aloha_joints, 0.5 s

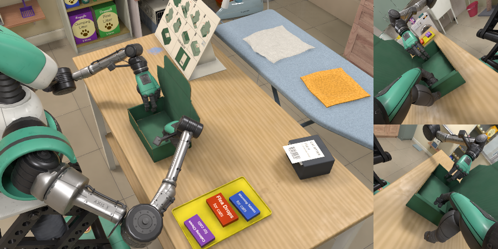R joints 61 48 -56 102 95 -71 -48, 469 -103 45, 3 3 -100, 0 100 3, 74, tips 15 3 124, 24 91 125, 6 91 125, -10 40 66, -21 39 59. L joints 41 32 -24 101 78 -94 -52, 469 131 49, 0 -3 -100, -1 100 -3, 8, tips 15 -42 124, 24 -61 124, 3 -69 125, -9 -35 63, -20 -35 59. Torso joints 234. Base. Camera 131 -896 1026, 31 63 -71, 88 -47 -3
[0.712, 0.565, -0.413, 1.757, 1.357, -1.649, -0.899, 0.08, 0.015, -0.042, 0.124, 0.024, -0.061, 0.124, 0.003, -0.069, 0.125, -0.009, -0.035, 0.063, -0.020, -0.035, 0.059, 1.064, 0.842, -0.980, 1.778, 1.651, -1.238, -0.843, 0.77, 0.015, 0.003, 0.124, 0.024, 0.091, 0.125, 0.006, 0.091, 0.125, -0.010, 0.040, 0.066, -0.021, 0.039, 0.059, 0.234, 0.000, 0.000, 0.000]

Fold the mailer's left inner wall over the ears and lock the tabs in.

[0.660, 0.557, -0.384, 1.716, 1.394, -1.598, -0.975, 0.00, 0.017, -0.049, 0.120, 0.021, -0.046, 0.118, 0.003, -0.069, 0.125, -0.009, -0.034, 0.064, -0.019, -0.035, 0.059, 1.066, 0.823, -0.993, 1.745, 1.650, -1.251, -0.851, 0.77, 0.015, 0.003, 0.124, 0.024, 0.091, 0.125, 0.006, 0.091, 0.125, -0.010, 0.041, 0.070, -0.022, 0.039, 0.059, 0.233, 0.000, 0.000, 0.000]
